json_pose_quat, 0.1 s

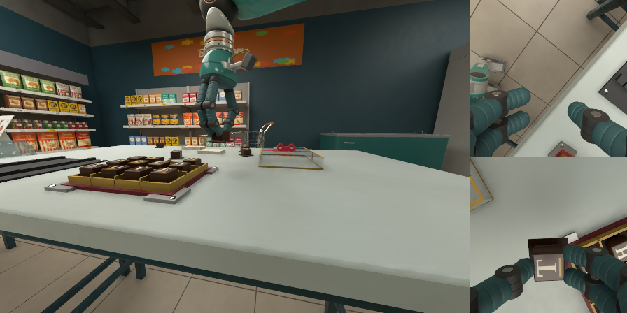R 532 -31 93, -3 0 -100, -74 67 2, 23, tips 0 -20 145, 12 20 146, -12 20 146. L 381 362 132, 0 1 -100, 97 26 0, 32, tips 0 25 145, 12 -24 147, -12 -24 146. Base. Head -8 10. Camera 184 -13 91, 98 -14 -17, -14 -99 0
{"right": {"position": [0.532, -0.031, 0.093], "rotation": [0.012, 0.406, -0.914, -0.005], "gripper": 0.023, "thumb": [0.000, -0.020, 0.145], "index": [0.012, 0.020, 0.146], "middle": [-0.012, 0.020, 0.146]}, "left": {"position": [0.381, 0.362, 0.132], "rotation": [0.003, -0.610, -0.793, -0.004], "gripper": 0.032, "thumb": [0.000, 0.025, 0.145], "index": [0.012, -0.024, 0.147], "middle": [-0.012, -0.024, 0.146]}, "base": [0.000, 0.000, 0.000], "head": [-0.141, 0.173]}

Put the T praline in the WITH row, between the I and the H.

{"right": {"position": [0.528, 0.028, 0.092], "rotation": [0.011, 0.532, -0.846, -0.002], "gripper": 0.008, "thumb": [0.000, -0.008, 0.141], "index": [0.012, 0.011, 0.143], "middle": [-0.012, 0.010, 0.143]}, "left": {"position": [0.381, 0.362, 0.133], "rotation": [0.002, -0.610, -0.793, -0.004], "index": [0.012, -0.024, 0.146]}}
